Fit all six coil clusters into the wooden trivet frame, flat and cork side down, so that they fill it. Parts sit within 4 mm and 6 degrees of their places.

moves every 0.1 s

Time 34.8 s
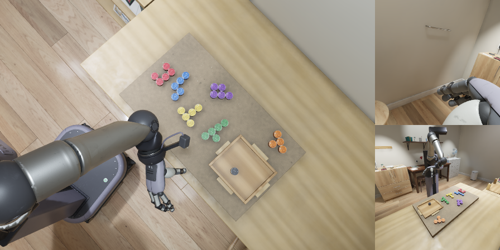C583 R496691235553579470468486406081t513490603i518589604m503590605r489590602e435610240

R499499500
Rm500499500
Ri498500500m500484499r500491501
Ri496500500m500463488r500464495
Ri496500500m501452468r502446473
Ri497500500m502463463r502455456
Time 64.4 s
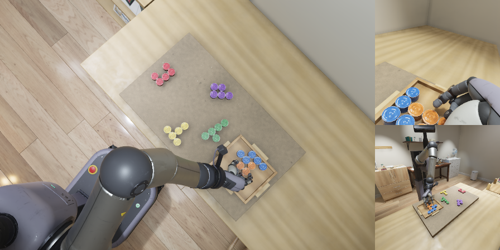C583 R546731247542580543573499431025t512512605i513564606m505536562r491534555e475633247

R498487507500485498500t500503499i500497499
R497489509500481498500i500499500
R496491511501478497500t500500499i500497500
R496493511500476497500t500505499i500493499m500500499r500500499
R496494512501476497500t500501500i500499500m500501500r500500501
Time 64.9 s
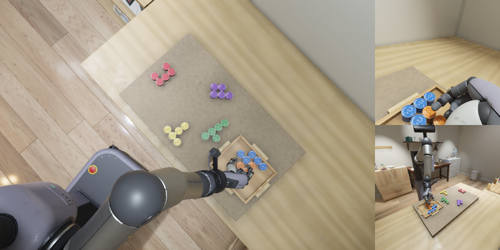C583 R545727251532579553588497452020t513515604i513560605m505536562r491534555e482627237

R496494512501476497500t500505500i500496499m500500499r500500499
R496495511501476498500t500500501i500504501m500500501r500500501
R497495511501476498500e517498473
R497495512501476498500
R497496512501476498500
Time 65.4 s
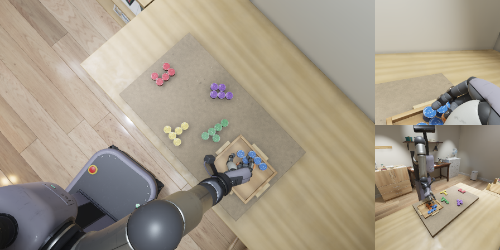C583 R543725257511577563599494490019t512517605i513562606m505536563r491534556e490625225

R497496512500476498500
R497497512500476499500
R497498512500476499500
R497498513501476500500
R497499513500476500500
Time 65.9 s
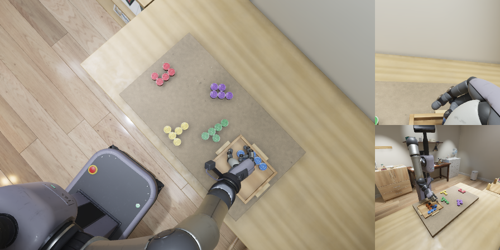C583 R542725262490577563597493525019t512517605i513562606m505536563r491534556e497627212

R497499513500476500500e515512473
R497500513499476500500e514513478
R497501514499476500500e513515485
R498502514499476500500e511515496
R498502513498476500500
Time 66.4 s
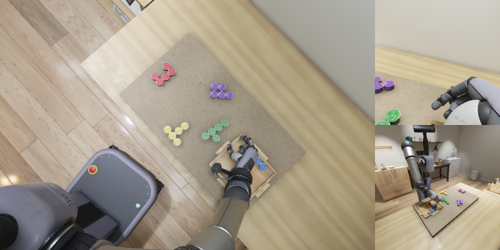C583 R540725268468577555582493557019t512517605i513562606m505536563r491534556e503633204

R497503513498476500500
R496503514498475500500
R495504515497475500500
R495505514497476500500
R495505514497476499500
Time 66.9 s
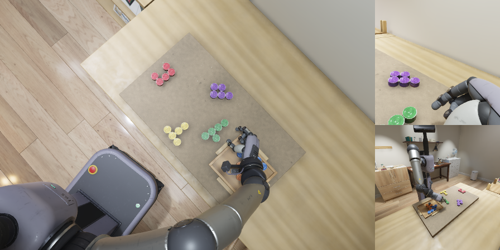C583 R539727273451579537556496583019t512517605i513562606m505536563r491534556e504639214

R495505514497476499500
R495505514497476499500
R495505514497478499500
R496505514497479499500
R496504511498482499500
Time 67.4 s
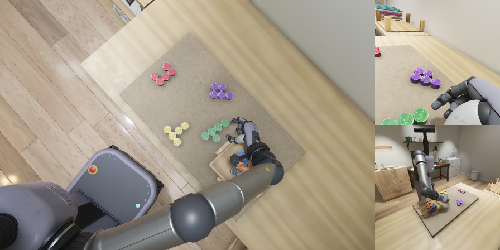C583 R537730278443581515525499597019t512517605i513562606m505536563r491534556e505649225

R496503509498487499500
R497501505499492499500
hold
hold
hold
hold
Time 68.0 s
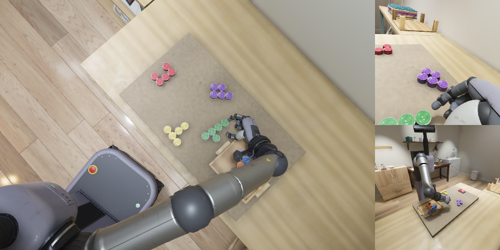C583 R536730280443582509516500599019t512517605i513562606m505536563r491534556e505653228

R497502505
R495505509
R494508511
R494510510
R496512507
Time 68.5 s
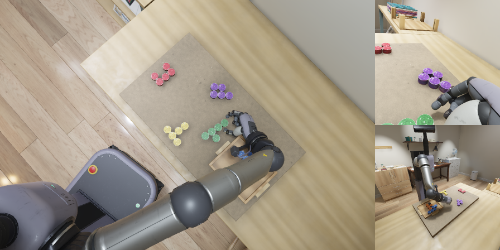C583 R535733284443582509516500599019t512517605i513562606m505536563r491534556e504655230

R497512504
R498511501
R499508500
R499505500
R499502500501499500500
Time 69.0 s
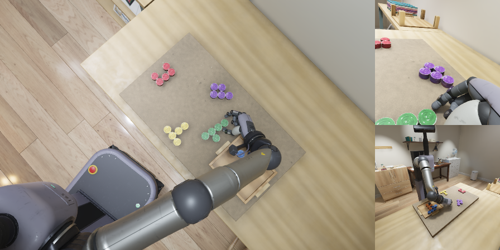C583 R534738284443582509516500599019t512517605i513562606m505536563r491534556e504659231

hold
Rt500505500i500495500
Rt500506500i500494500
Ri500494500
Rt500505500i500493500
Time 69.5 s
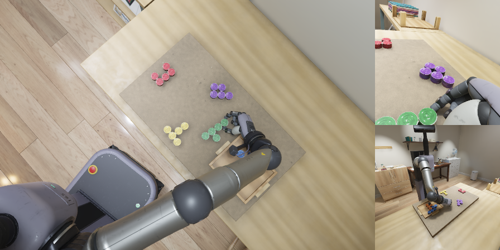C583 R534738284443581509515500599012t513522605i513557606m505536563r491534556e505660231

Rt500502500i500496500
Rt500504499i500495498m500500499r500500499
Rt501508498i501491497m500500497r500500498
Rt501511497i502490497
R499498500t501512497i502489497m500500497r500500497
R499496500m500500497
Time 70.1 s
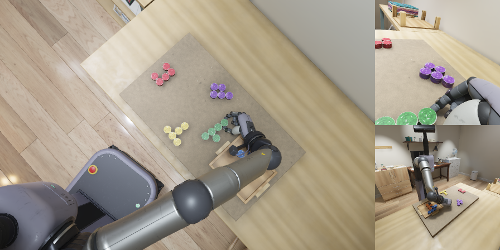C583 R534738284443581509515500599010t513523604i513555605m505536560r491534554e505660231

R499493500r500500498
R498488500i501488497m500500497r500500498e500491497
R499484499500501500500t501512497r500500498e500487495
R500482497500504500500m500500497r500500498e499481492
R500482494500508500500r500500498
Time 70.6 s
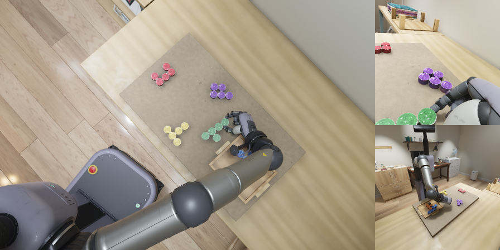C583 R534733284443581510516500599010t512523605i513554606m506537556r491534550e505656230

R502483490501513501500
R503485487502518501500m500501498r500501498
R503488484502521501500
R503490482502523501500
R503492482502524501500
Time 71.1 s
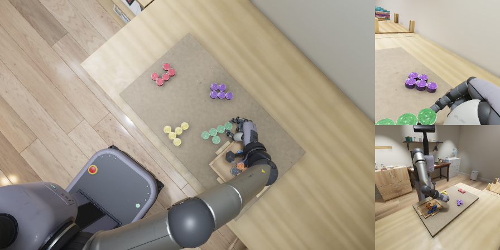C583 R536728279446580526541498591010t512523605i513554606m506538553r491535548e504643222

R503493482502524501500r500501499
R503494482503524500500
R503494483503524500500e500483465
R502494483502524500500
R502494483502524500500
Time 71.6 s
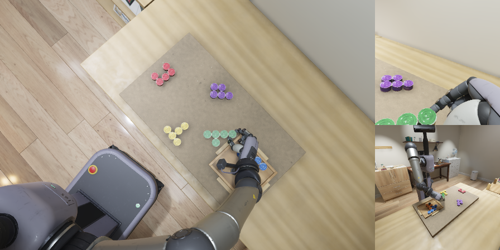C583 R539725272459578547571495570010t512523605i513554606m506538553r491536547e504635209

R501494483502524500500
R501495484501524500500
R501496484501524500500
R502497484501524500500
R502497484501524499500
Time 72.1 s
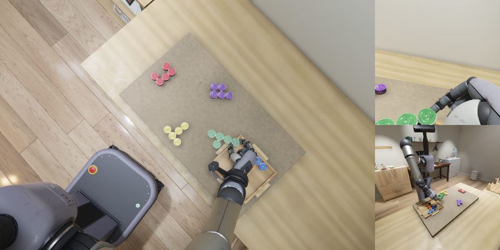C583 R540723266479577560591493541010t512523605i513554606m506538553r491536547e501629202

R503497484501524499500
R503498484501525499500
R503498484501525500500
R503499484500525500500
R502499485500525500500
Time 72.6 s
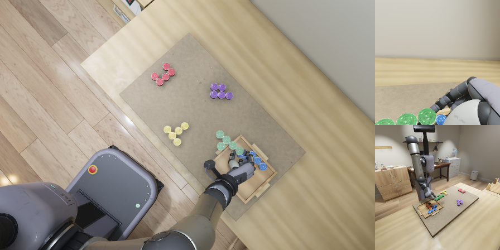C583 R543723259502576565600493505010t512523605i513554606m506538553r491536547e494624213

R502499485500525499500
R502500486500524499500
R502500486500524500500e483500531
R502501486501524500500e482502531
R502501486500525501500e481503530
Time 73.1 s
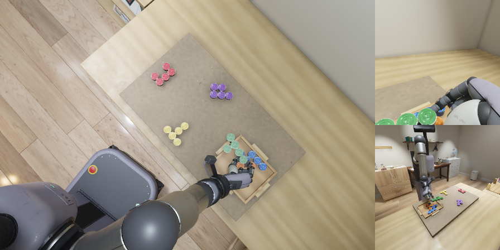C583 R545723253523576561596492473010t512523605i513554606m506538553r491536547e487623226

R502502486500525501500e482505529
R502502487500525501500
R502503487500525501500
R503503487500524501500
R503503486500524501500
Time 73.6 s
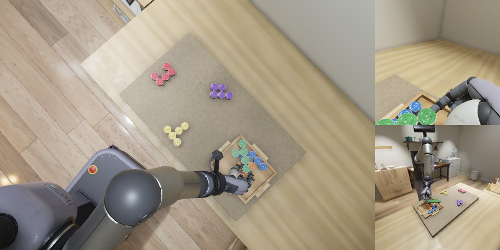C583 R547724246542576549580494440010t512523605i513554606m506538553r491536547e479626238

R503503486500525501500
R503504487501525501500
R503504488501524501500e488515520
R503504488501524501500e499511509
R504505487501524502500
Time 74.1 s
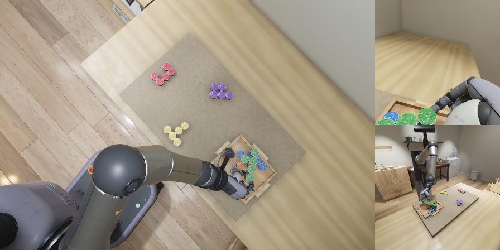C583 R549726240557577530551496414010t512523605i513554606m506538553r491536547e473632248

R504506487502525502500
R503506487502525502500
R503506486502525502500
R503506487501523502500
R503505488501521501500
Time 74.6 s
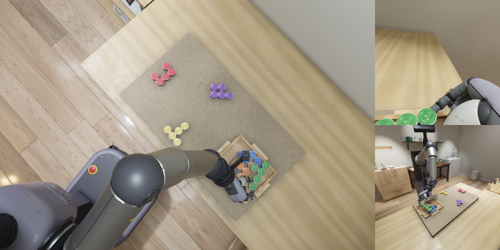C583 R552729233561578510517499402010t512523605i513554606m506538553r491536547e481634243

R502504491501516501500
R501502494501512500500
hold
hold
R498499500500501500500
